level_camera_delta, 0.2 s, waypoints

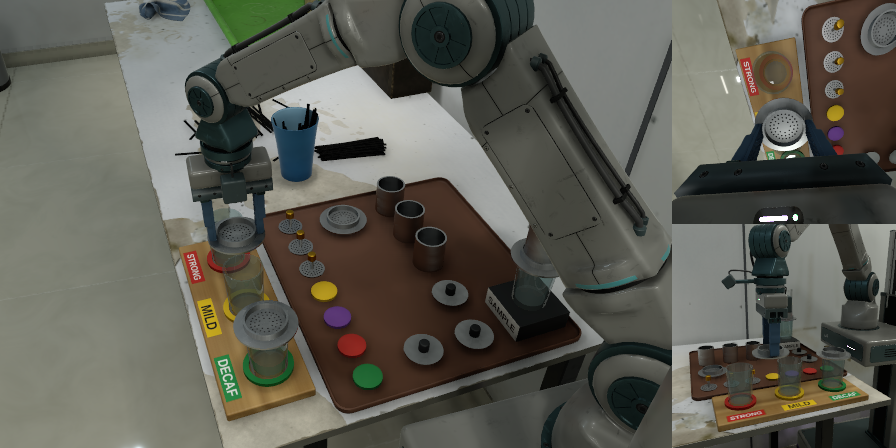R -139 602 738, 0 100 0, 96 0 27, 59. Camera 743, 1 63 78, 100 -2 0

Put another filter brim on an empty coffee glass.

R508503476500500500496
